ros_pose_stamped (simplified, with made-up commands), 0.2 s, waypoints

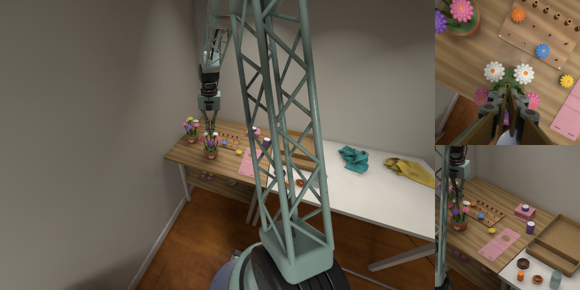R 747 -147 218, 0 0 -100, -48 -88 0, 4. Base. Head -28 40. Camera 55 170 740, 68 -36 -64, -47 -88 0
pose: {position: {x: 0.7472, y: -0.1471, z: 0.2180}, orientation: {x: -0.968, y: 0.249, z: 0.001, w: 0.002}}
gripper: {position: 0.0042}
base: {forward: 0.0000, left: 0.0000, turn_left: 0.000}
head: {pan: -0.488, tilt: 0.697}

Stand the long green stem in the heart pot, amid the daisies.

pose: {position: {x: 0.7472, y: -0.1471, z: 0.2129}, orientation: {x: -0.968, y: 0.249, z: 0.000, w: 0.006}}
gripper: {position: 0.0000}
base: {forward: 0.0001, left: 0.0000, turn_left: 0.000}
